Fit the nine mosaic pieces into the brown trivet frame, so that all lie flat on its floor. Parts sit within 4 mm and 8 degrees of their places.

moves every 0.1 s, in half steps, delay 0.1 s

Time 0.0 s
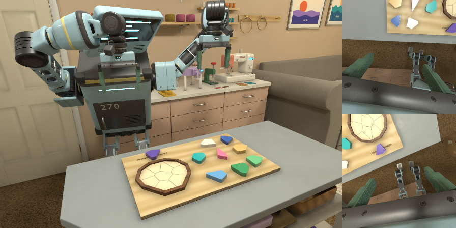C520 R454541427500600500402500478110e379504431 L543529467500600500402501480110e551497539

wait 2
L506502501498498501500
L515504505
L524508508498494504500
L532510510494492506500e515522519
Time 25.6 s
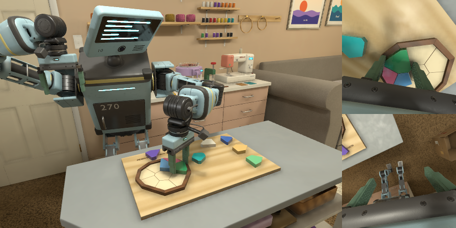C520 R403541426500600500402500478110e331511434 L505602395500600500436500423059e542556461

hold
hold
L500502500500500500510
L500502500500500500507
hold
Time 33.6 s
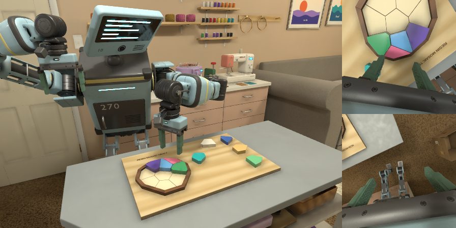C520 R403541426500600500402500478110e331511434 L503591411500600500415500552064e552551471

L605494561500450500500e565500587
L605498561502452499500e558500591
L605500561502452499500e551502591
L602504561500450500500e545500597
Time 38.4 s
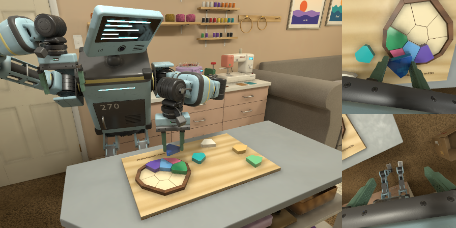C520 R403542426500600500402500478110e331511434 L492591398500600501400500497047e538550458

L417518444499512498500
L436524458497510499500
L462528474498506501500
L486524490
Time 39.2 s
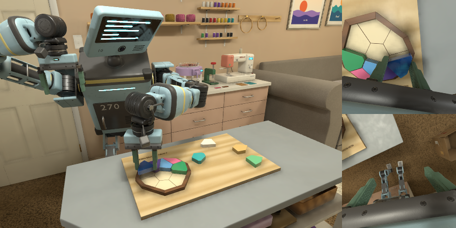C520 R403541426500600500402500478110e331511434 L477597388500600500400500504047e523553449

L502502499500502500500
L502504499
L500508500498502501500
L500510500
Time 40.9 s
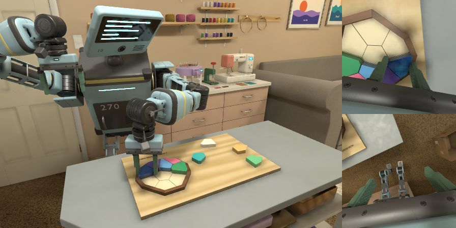C520 R403541426500600500402500478110e331511434 L478602389499600500400499505048e524555450

hold
hold
L503494501e502488499
L506476501500502500500
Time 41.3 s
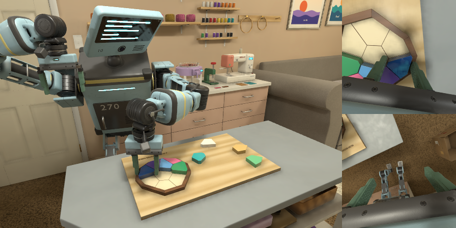C520 R403542426500600500402500478110e331511434 L478602389500600500400500505054e524555450

L524458504500508500503
L563456510500520500500
L600462515500530500504
L619474519500534500500
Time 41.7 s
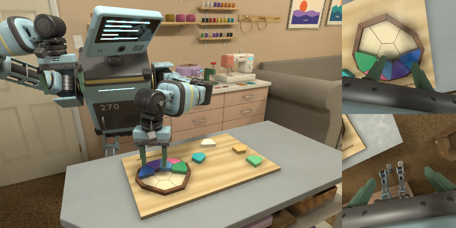C520 R403541426500600500402500478110e331511434 L490593391500600499402500519060e532551454

L625482518500536500503e570492548
L625490518502538499500e565488551
L623492519502538499500
L626496520502538499500
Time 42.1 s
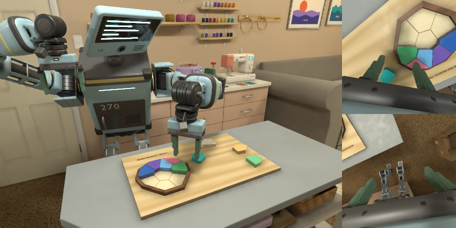C520 R403542426500600500402500478110e331512434 L517590396499600500411499546063e547549465

L628496519500538500500
L627502521500538500500
L626506520499540498500e535496540
L626508520499540498500e529494538
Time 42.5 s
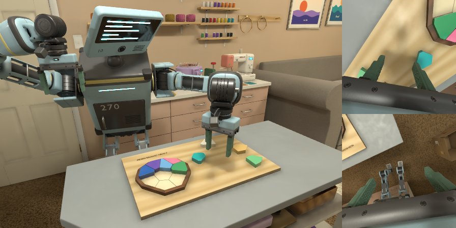C520 R403541426500600500402500478110e331511434 L545590401499600500428499569063e556549475

L622510520499538498500
L613518518502534499500
L597524514502530499500
L565528509499520498500
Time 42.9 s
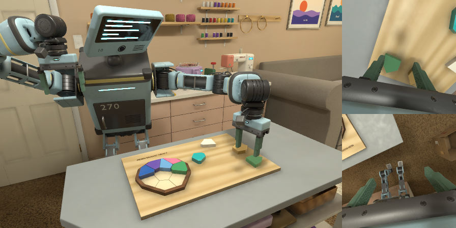C520 R403541426500600500402500478110e331511434 L569594405499600500448499585063e559550480

L532526506499510498500
L511514502
hold
hold
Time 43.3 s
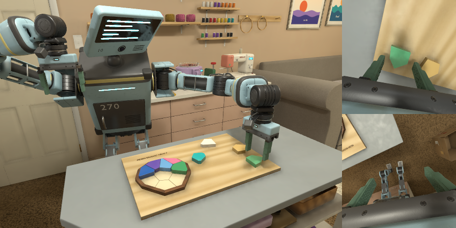C520 R403541426500600500402500478110e331511434 L574597406499600500452500587063e559552481

hold
hold
L499510498500502500500
L499520498500504500494
L500524500
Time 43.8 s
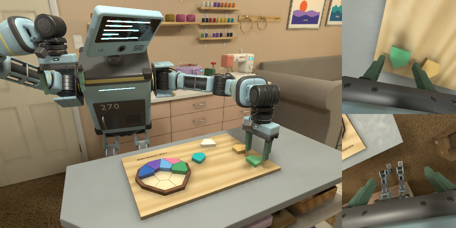C520 R403541426500600500402500478110e331511434 L573599406500600500452500588063e559552481

L500520500
L500516500
L500510500
L500506500
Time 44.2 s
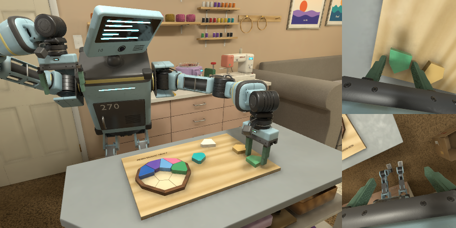C520 R403541426500600500402500478110e331511434 L573603406500600500453500588057e559554481

hold
hold
hold
L500500500500500500460
L500500500500500500460
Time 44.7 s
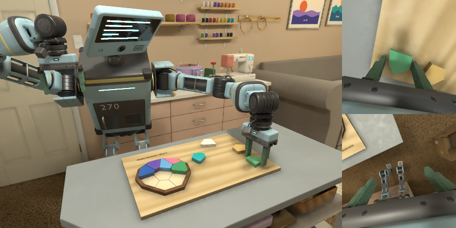C520 R403541426500600500402500478110e331511434 L573603406500600500453500588057e559554481

L500500500500500500460
L500500500500500500490
L498488501500500500490
L497468499500502500490
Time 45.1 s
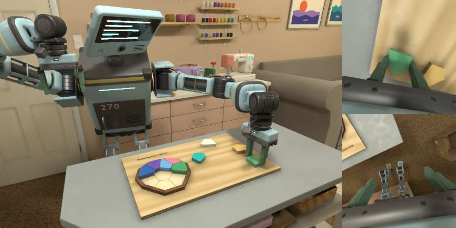C520 R403541426500600500402500478110e331511434 L573603406500600500453500588046e559554481

L474452493500512500500e496478493
L432448482500530500500e490474485
L399456474500546500500e484478479
L384470470500552500500
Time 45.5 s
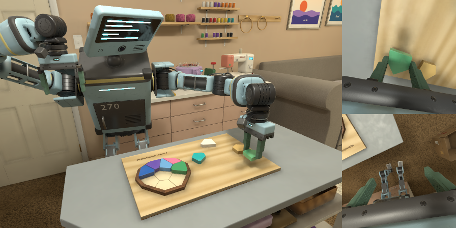C520 R403542426500600500402500478110e331511434 L564593403500600500467500595046e557549478

L378482468500556500500
L377488467500556500500
L378492468501556502500
L376494469501556502500e451496453
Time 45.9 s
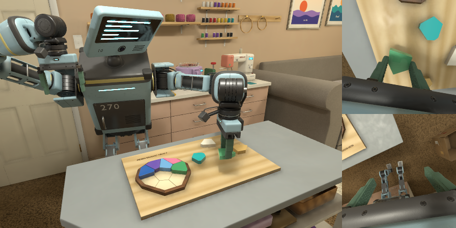C520 R403541426500600500402500478110e331511434 L537589396500600500509500600046e550549468

L376498469500556500500e446494452
L378502468500556500500e437496450
L378506468500556500500e430500450
L377508467498554501500e423500449
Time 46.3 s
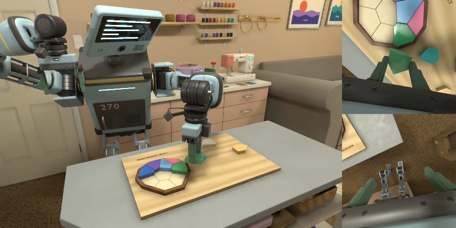C520 R403541426500600500402500478110e331511434 L511589388500600501550499587046e536548457

L382514471500552500500e423500457
L391520474500550500500
L418524479500538500500
L450526484498524501500
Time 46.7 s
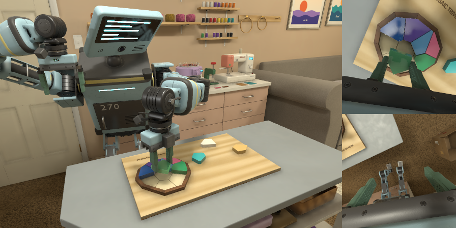C520 R403542426500600500402500478110e331511434 L486593381500600501579499561046e520549448

L477524493498512501500
hold
L500502500
hold
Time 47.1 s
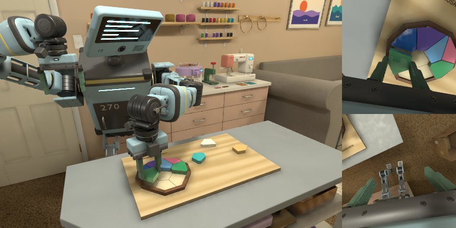C520 R404541426500600500402500478110e331511434 L482597380500600500584500555046e518550447

hold
L501502502500498500500
L503506501500496500500
L503510501
L503510501
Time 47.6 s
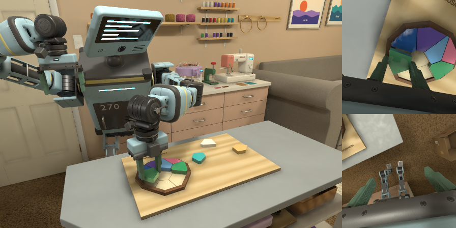C520 R403541426500600500402500478110e331511434 L482598380500600500583500556046e518551447

L501510502
L502510503
L500510504
L501510502
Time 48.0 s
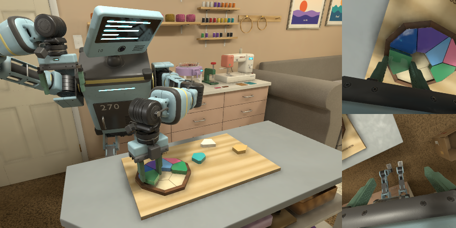C520 R403541426500600500402500478110e331511434 L482600380500600500582500557046e519552448

L498510501
L494508499
L494506499
hold
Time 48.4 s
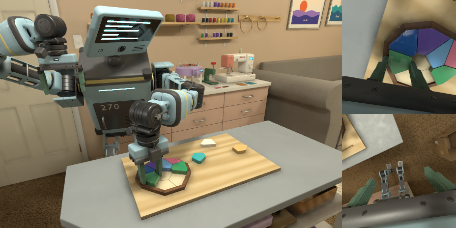C520 R403541426500600500402500478110e331511434 L481602380500600500583500556046e518553447

hold
hold
L500502500501500502510
L500502500501500502507
hold
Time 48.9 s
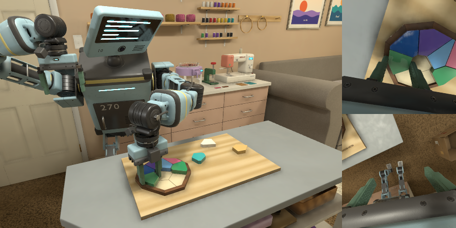C520 R403541426500600500402500478110e331511434 L481602380499600501583500556056e518554447

hold
L503492501500498500500
L507474503500496500500
L524458511500486500504
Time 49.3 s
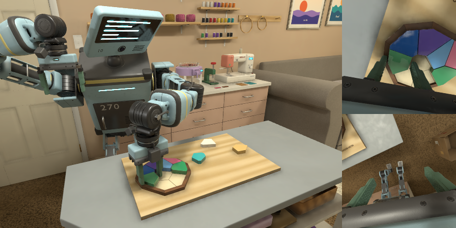C520 R403541426500600500402500478110e331511434 L482600381499600501582500558053e519552448

L559458529500464500500e562476527
L591466547500446500503
L608474555500438500500
L612482557502434499504
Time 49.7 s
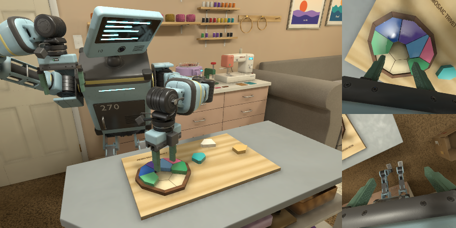C520 R403541426500600500402500478110e331512434 L499592390499600500556501583061e536549456

L610490558502434499500
L609494556501434502500e579500573
L612496557501434502500e573498577
L612498557502434499500e563498574
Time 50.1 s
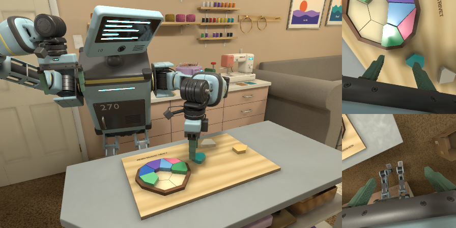C520 R403541426500600500402500478110e330511434 L523590403499600500509501600065e553549473

L613502559502434499500e556502573
L615504558500434500503e551506581
L611504555500434500500e543504579
L609516556502434499500e535506570
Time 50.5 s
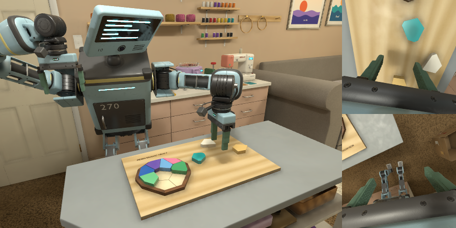C520 R403541426500600500402500478110e330511434 L548591416499600500460500592068e564550490

L601520552502440499500e528504563
L583522542500452500500
L553526528500470500500
L527524513500484500500
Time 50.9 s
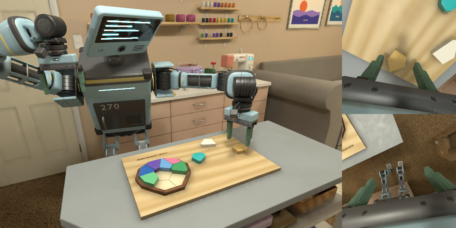C520 R403541426500600500402500478110e331511434 L565596426499600500430500571068e569552502

L509514504
hold
hold
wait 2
L500510500
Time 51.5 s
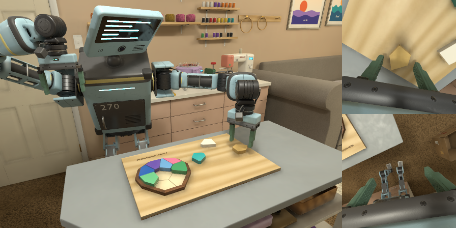C520 R403541426500600500402500478110e331511434 L566598427499600500428500569068e569552503

L500518500502500499492
L500522500
L500520500
L500516500
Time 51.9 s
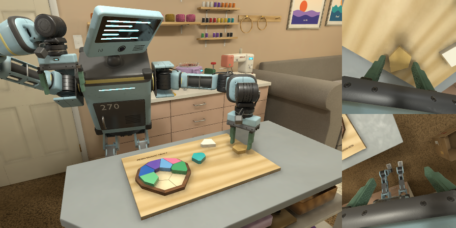C520 R403541426500600500402500478110e331511434 L566601427500600501428499569060e569553502

L500510500
L500506500
L500504500
hold
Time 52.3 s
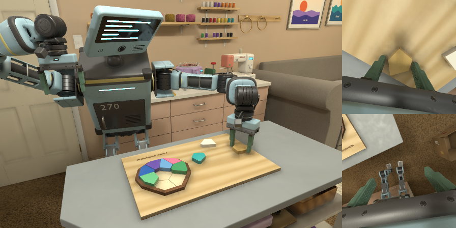C520 R403541426500600500402500478110e331511434 L566603427500600501428499569060e569554503

hold
hold
L500500500500502500460
L500500500500502500460
L500500500500500500460
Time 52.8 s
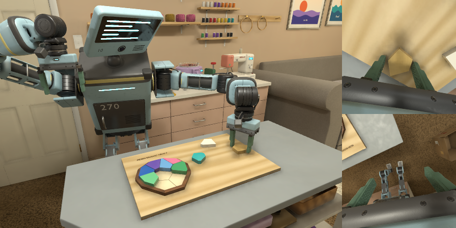C520 R403541426500600500402500478110e331511434 L566603427500600501429499570050e569554503

L500500500500500500490
L500488500500500500490
L499470498500500500490
L480454487500504500500
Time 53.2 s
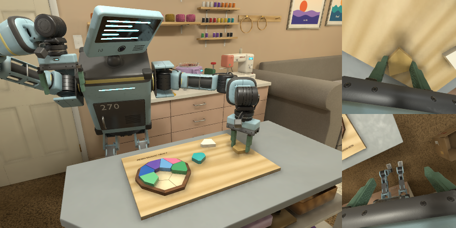C520 R403541426500600500402500478110e331511434 L566602427500600501429499570049e569553502

L448448467500514500500
L422456448500520500500
L407468438500524500500e468484428
L400480435500526500500e462482425
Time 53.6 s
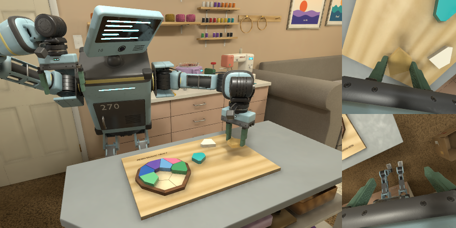C520 R403541426500600500402500478110e331511434 L554592418500600501437499577049e564551490

L401486433500526500500
L401492433500526500500
L399496434498528501500
L399498434498528501500
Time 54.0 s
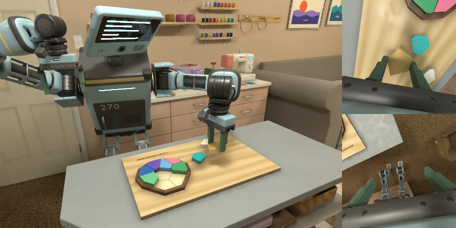C520 R403541426500600500402500478110e331511434 L533589403500600501454499589049e553549472

L399502434500526500500
L399506434500526500500e417492429
L402510434499526498500e412490435
L407512438497524499500
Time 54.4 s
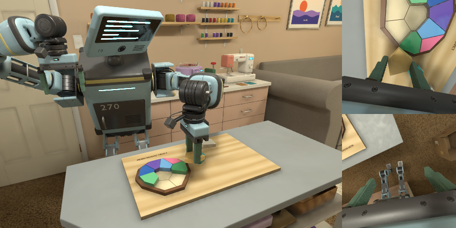C520 R403541426500600500402500478110e331511434 L508590386500600501475499597049e535548456

L414520443498524501500
L434526456498518501500
L461528475500510500500
L484522489500504500500
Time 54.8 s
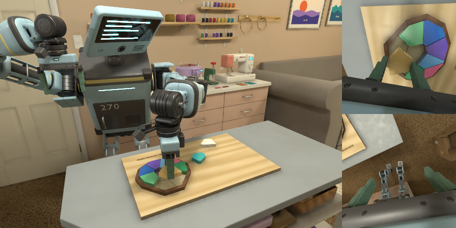C520 R403542426500600500402500478110e331511434 L494595377500600501488499599049e519549448

L495512496
hold
hold
hold
L500502500499500498500
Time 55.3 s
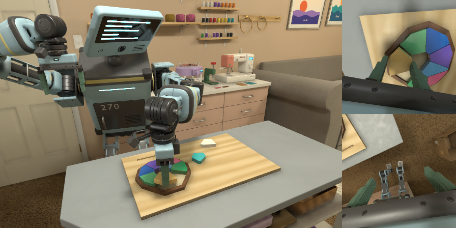C520 R403541426500600500402500478110e331511434 L493597376500600501489499599049e518550447

L500506500
L501510502
L501510502
L501510502
